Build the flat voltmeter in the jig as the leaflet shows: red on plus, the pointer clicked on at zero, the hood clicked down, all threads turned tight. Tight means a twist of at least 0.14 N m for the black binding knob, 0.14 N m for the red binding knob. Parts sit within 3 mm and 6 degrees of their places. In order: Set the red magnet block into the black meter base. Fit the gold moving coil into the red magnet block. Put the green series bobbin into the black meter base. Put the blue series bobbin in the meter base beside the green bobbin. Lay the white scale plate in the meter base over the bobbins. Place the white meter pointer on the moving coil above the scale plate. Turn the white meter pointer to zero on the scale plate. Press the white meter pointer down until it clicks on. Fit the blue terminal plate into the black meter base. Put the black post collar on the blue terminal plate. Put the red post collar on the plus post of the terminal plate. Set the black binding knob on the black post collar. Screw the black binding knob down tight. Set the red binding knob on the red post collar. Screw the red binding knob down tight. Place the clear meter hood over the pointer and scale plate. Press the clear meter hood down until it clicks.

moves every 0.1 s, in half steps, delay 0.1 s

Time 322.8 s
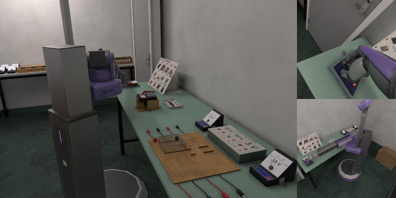C517 R434637837500600500584500554014t515532621i524562622m506561623r492530570l483529560e414581794

R501496497500486500500t500499500i500501500m500501500r500500501
R501496497500454500500i500501500
R501496497500426500500t500497500i500503500m500503500
R501498497500408500500
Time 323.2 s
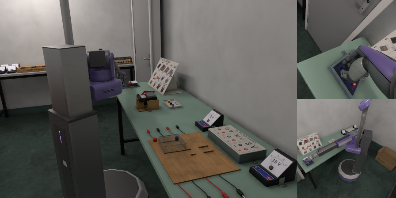C517 R434636837500600499572500569017t515531622i524563622m506563623r492530571l484529561e419581789

R503498497501402502500i500501500
R502496499501400502500m500502500r500500502l500500502
R504496498501400502500t500499500i500501500r499501503
R504496498503400501500m501501500l499502506
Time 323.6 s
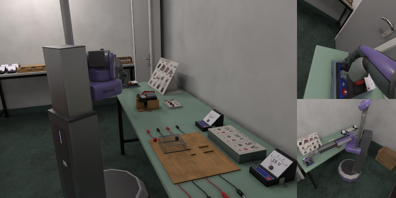C517 R434637837501600499512501599022t515529622i524565622m506566623r492530572l483529562e435581784

R504496498503400501500t500501501m501498500r499501505l499503508
R503496501501402502500t500504501i500498501m501495500
R501496502501410502500t500505500i500498501m500495500
R500496500502436504500t500506500i500497500m500495500
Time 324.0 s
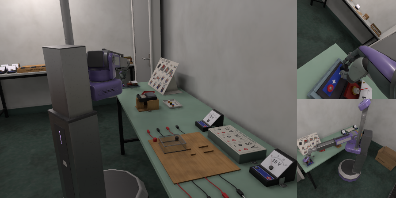C517 R435637837502600500446501584019t515531622i524565623m507564623r491531578l482532569e450581792

R501496497499464503500t500501500i500494499m500495500
R501496497499484503500m500499500
Rt500503499i499500500m500498499
Rt501509497i499500500m500496498r500500498l501500500
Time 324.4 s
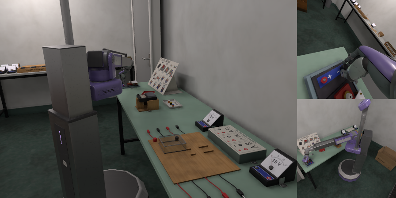C517 R435636837500600500427500569015t515531623i525562623m507561624r491531578l482532570e453581796

Rt501514495i499497499m499494497r500499496l501499497
R499496498500502500500t501512496m499495498l501499496
R499496498500508500500i499495499m500494498r500499496l502499496
R499496498500520500500t500510497i499496499m500495498r500499496l502500496
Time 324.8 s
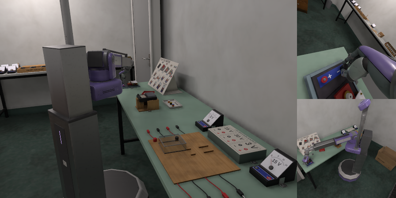C517 R435637837500600500429500571013t515534622i524562623m506561623r491530575l483531566e453581795

R498496496500546500500r500499496l501500496
R498496496500574500500r500499496l501499496
R498496496499592498500t502511496r500499496l500499496
R498496496501598497500t502512496i499495499m500493497r500499496l500500497
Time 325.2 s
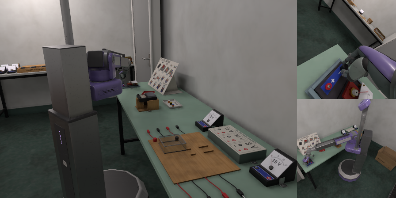C517 R435637837500600499467501594013t514534622i524562623m506561623r491529571l484530560e444581787

R498496496502600499500t503513495m500492497r500499496
R497496497502600499500i499494499r500500496l500501498
R497496499501600497500t502513495r500500496
R498496501501600497500r500500496
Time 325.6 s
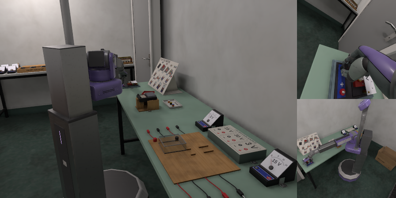C517 R435637836499600499536501593012t514534622i524562623m506561623r491529567l483531557e428581785

R500496500501598497500r500500496
R500496500501588497500t502510497i499496499m500494498r500500498
R500496500499564498500t501504499i500499500m500498499r500501500
R500496500499536498500t501500500i500501500m500501500r500500501
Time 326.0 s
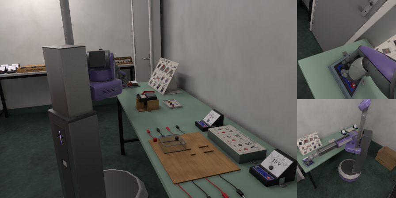C517 R434637837500600500582500557013t514533622i524561623m507561623r492529565l483531556e415581793

R499496498499508498500
R501496497499486498500t501500500i500501501m500501500
R501496497498454501500t501499499i500502500
R501496497498426501500t500497499i500504500m500503499
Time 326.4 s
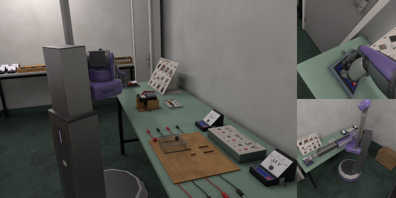C517 R434637837500600499577500564017t514531622i524563623m507563623r492529567l483531557e416581792

R501498497501408502500t500495499i500505500m500506499r500500503l500500504
R503498497503402501500t500496500i500503500m500506499l499500505
R503496497503400501500t501498500m500503500r500500503l499501509
R503496497501402502500m500500501r500501503l499501506
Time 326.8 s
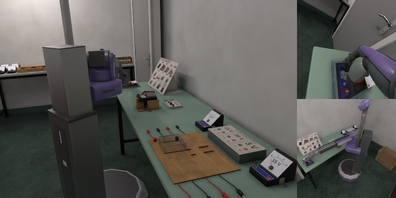C517 R434637836501600499520501598026t514527621i524567623m507569622r492529570l482531562e431581784

R504496498501402502500r500501503
R503496501501400502500t500501501i500497500m500499500r499503507l500501507
R503496501501402502500t500504501i500494500m500496500
R502496499501412502500i500493499m500494499
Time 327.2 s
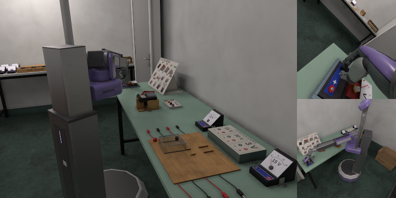C517 R435637837502600500453501588023t515528622i524565623m507567623r491531577l482532569e447581789

R501496497499436503500t500505500i500494499m500495500
R501498497499464503500t500505500i499499500m500495500
R499498498499492503500t500501499m500495500
R498498496499514503500m500495500
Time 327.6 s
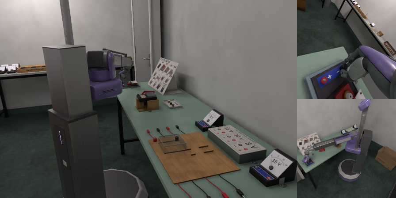C517 R435636837501600500429500570015t515532623i524563623m507561623r491532579l482532571e453581795

R498498496498546501500t500506498i500496499m500498499r500499498l501500499
R500498496500574500500t501511497i500494499m499497498r501499496l501499497
R498498496500592500500t502513496i499493498m499496497l502499496
R498496496502598499500t503513495m499495497r500499496l502499496
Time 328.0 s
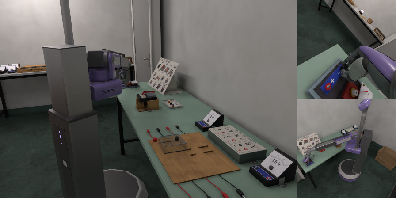C517 R435637837500600499467501594013t514533622i524562623m506560623r492531576l482531568e445581787

R497496499502600499500t503513495i498492498m500494497r500499496l502500496
R497496499501602497500r500499496l501499496
R497496499501602497500t503513496r500499496l501499496
R498494501501600497500r500499496l501499496
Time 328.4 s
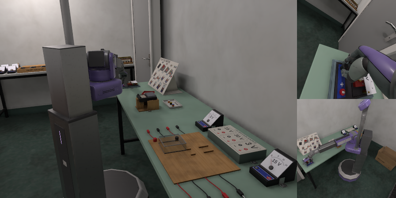C517 R435637836500600499536501593012t514534621i524562623m506560622r492530572l483530563e428581785

R498494501501598497500r500499496l501500497
R498494501501590497500t503510497i499494499m500496499
R500494500501566497500t501503499i500498500m500499500r500500501l500500501
R500496500499536498500t500499500i500501500m500500499r500501502l500500502
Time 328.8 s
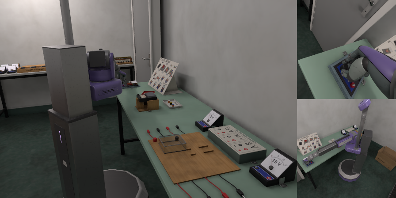C517 R435637837500600500582500557013t514533622i524562623m506561623r492529569l484530560e415581793

R499496498500508500500m500500499
R499496498500486500500i500501500m500501500
R501496497500454500500t501499500i500501500m500501500
R501496497500426500500t500497500i500503500m500503500
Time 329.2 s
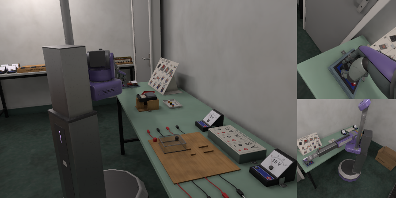C517 R434637837500600499577501564016t514532622i524564623m506562623r492530571l484530561e417581791

R501496497500410500500t500496499m500503499
R501498497500404500500t500497500m500503500
R501498497501400502500r500500501l500500502
R504496498503398501500r499501503l499501504
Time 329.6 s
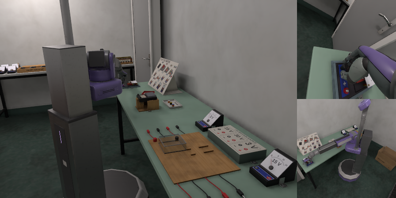C517 R434637836501600498521502598023t514528622i524566623m506566622r492530572l484530562e431581784

R504494500503400501500t501500500m500501500l499501505
R504496498501400502500t501502500i500498500m500499500r499501505l499502508
R502496499500402504500t501505500i500495499m500496500
R502496499502412504500i500495499
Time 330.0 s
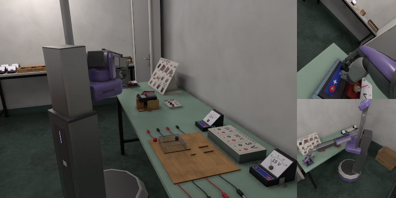C517 R435637836502600499453501588020t515530622i524565623m506565622r491531578l482531569e447581789

R502496499501436502500t500504500i500495499m500496500
R501496497499464503500t500504500i499502500m500496500
R499496498499484503500t500501500m500501500
Rt500505498i499499500m500499499r500500498l501500500
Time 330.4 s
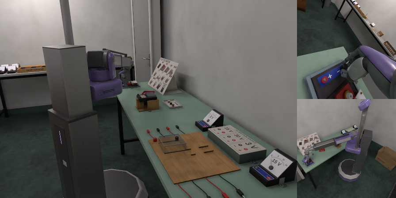C517 R435637837500600500428500569016t515533622i524565623m506562623r491531579l482532570e453581795

Rt500509496i499496499m500496498r501499496l501499497
Rt500505498i500498500m500497499l502499496
Rt500506498i500498500r500499496l502499496
Rt500507498i500497500m500497499r500499496l502499496
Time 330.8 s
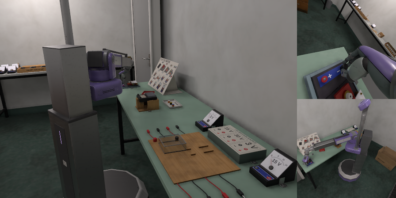C517 R435637837500600500428500569015t516533621i524564623m506562622r492530575l483531566e453582796

Rt500508497r500499496l501499496
Rt500509497i499496499m500495498r500499496l501500496
Rm500495499r500499496
Rr500499496l500500498
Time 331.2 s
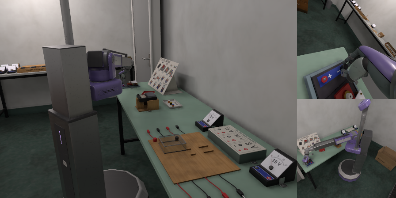C517 R435637837500600500428500569014t516533621i523563623m506561622r492529571l484530561e453582796

R498496496r500499496l500500498
hold
R499496498500504500500r500499496l500501498
R499496498500512500500t500511497i500496499m500495498r500500496
R498496496500532500500t500509497i500497499m500496498l500501499
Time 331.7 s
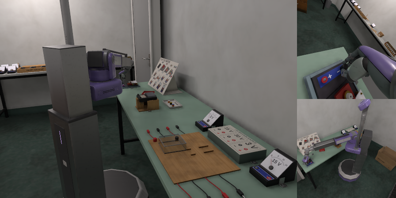C517 R435637837500600500430500572014t515533622i523563623m506561623r492528566l483531558e453581795

R498496496500560500500r500500497
R498496496499584498500t502510497r500500497
R498496496499596498500t503512497i499497500m500494498
R497496497502598499500t503512496i499495499m500493497r500501498
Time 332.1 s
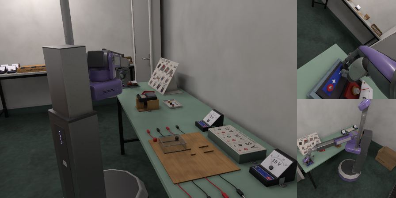C517 R435637837500600498476502597013t514534622i524563623m506562623r492528564l483531557e442581786

R497496499502600499500t503513496
R497496499501602497500
R497496499501602497500
R497496499501598497500
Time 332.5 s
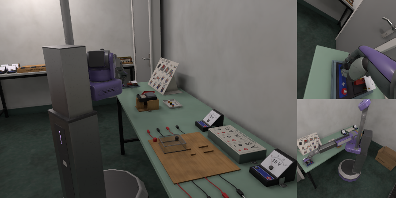C517 R434637837499600499544501590013t514534622i524563623m506562623r492529564l483531557e425581786

R500496500501596497500
R500496500501578497500t502506498i499497500m500496499r500500499
R500496500501550497500t500499500i500499500m500499500r500499500l500500499
Ri500501500m500501500r499500500l500500499
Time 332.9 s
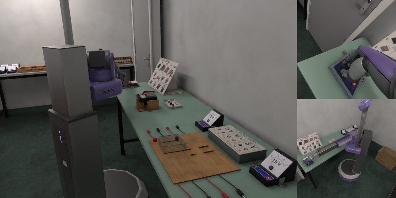C517 R434637837500600500584500554014t514534622i524563623m506563623r493529564l483531557e414581793

R502496499499498498500r500501500l500500501
R501498497498470501500t501500500i500501500m500501500r500501500l500500501
R501498497498440501500t501499500i500502500m500501500
R501498497500416500500t501497500i500504500m500504500
